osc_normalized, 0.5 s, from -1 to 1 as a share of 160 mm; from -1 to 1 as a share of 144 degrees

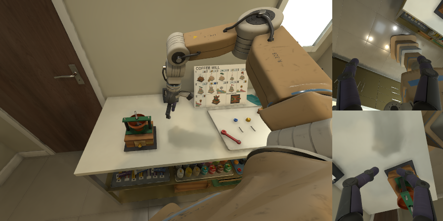R 428 -325 186, 6 -1 -100, -53 85 -4, 38, tips 0 -28 146, 0 27 146. L 317 298 438, 0 0 -100, 0 -100 0, 126, tips 0 75 146, 0 -74 147. Base. Head -36 42. Camera 88 -49 593, 60 -44 -67, -58 -81 0

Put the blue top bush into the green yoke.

[-0.250, -0.640, -0.164, 0.007, -0.018, -0.255, 0.39, 0.000, 0.000, 0.000, 0.000, 0.000, 0.000, -0.002, -0.006, 0.002, 0.000, 0.000, 0.000, -1.00, 0.000, 0.000, 0.000, 0.000, 0.000, 0.000, 0.000, 0.000, 0.000, 0.000, 0.000]
